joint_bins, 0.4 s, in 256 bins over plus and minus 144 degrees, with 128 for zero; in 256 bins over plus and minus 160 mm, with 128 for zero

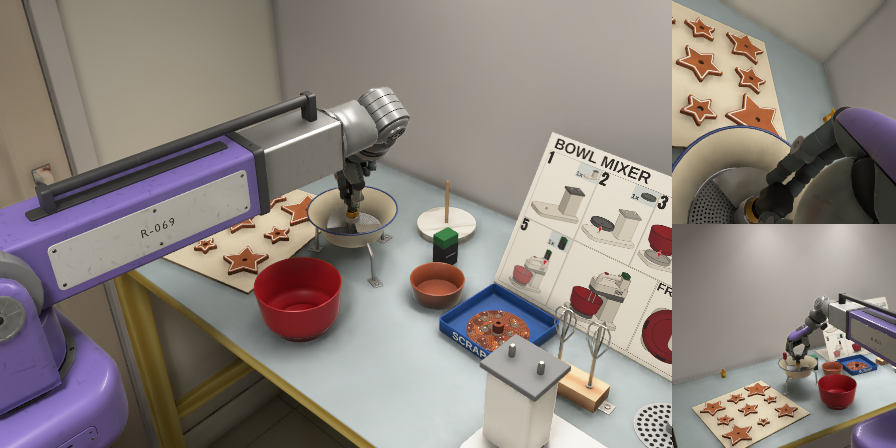R joints 7 89 114 36 -78 -75, 676 40 991, 0 0 -100, 43 90 0, 19, tips 14 30 121, 24 64 123, 6 64 122, -8 29 64, -17 31 56. Torso joints 698. Base. Camera -107 -759 1683, 57 61 -56, 71 -71 -5

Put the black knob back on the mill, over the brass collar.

124 128 80 112 146 166 10 128 128 128 128 128 128 128 128 129 128 128 128 128 128 128 128 128 128 128
